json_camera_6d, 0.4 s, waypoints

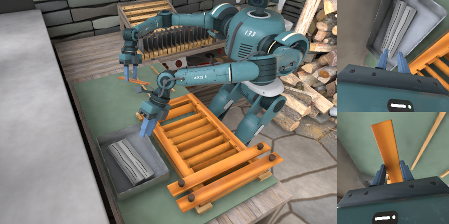R -189 -170 1167, -4 95 30, 67 -20 72, 39. L -80 75 830, -37 87 32, 57 -6 82, 26. Base. Camera 1544, 0 -76 -66
{"right": {"position": [-0.189, -0.170, 1.167], "rotation": [-0.743, -0.235, 0.627, 0.668, -0.199, 0.717], "gripper": 0.039}, "left": {"position": [-0.080, 0.075, 0.830], "rotation": [-0.735, -0.485, 0.474, 0.570, -0.063, 0.820], "gripper": 0.026}, "base": [0.000, 0.000, 0.000]}

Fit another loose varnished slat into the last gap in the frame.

{"right": {"position": [-0.146, -0.162, 1.134], "rotation": [-0.902, 0.006, 0.431, 0.431, -0.037, 0.902], "gripper": 0.029}, "left": {"position": [-0.046, -0.011, 0.882], "rotation": [-0.939, -0.316, 0.135, 0.273, -0.445, 0.853], "gripper": 0.026}, "base": [0.000, 0.000, 0.000]}
